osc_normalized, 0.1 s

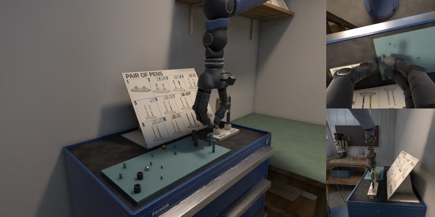R 607 -230 106, 0 -1 -100, 41 91 -1, 17, tips 0 -21 177, 15 19 178, -15 20 178. Base. Camera 304 400 312, 62 -75 -23, -77 -63 -2

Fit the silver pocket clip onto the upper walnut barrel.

[0.000, 0.004, -0.023, 0.000, 0.000, 0.000, 0.77, 0.000, 0.000, 0.000, 0.000, 0.000, 0.000, 0.000, 0.000, 0.000, 0.000, 0.000, 0.000]
